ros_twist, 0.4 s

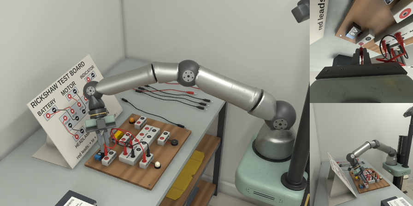R 596 358 75, -42 42 -81, -70 -71 0, 10. Camera -100 1265 1048, 39 -73 -56, -89 -46 -2

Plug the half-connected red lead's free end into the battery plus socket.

twist: {linear: {x: -0.002, y: 0.000, z: -0.013}, angular: {x: 0.00, y: 0.00, z: 0.00}}
gripper: {position: 0.000}
